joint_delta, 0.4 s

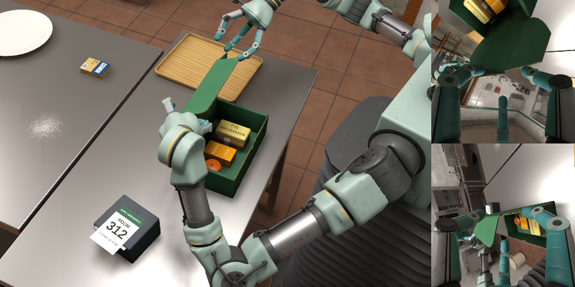R joints 79 26 -56 93 -108 77 -8, 566 36 1145, 19 80 -57, -56 -38 -73, 73, tips 0 -43 147, 41 20 147, -37 26 147. L joints 39 59 5 112 130 -107 -12, 486 333 1148, 56 -61 -56, 9 72 -69, 71, tips 0 43 147, 40 -20 147, -37 -22 146. Torso joints 370. Base. Camera -50 919 2019, 38 -52 -77, -79 -62 3

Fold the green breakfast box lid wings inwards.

R614397402167582708360497t500500500i496502500m500496500 L738516224254650354607499t500500500i498500500m500500500 B500500500
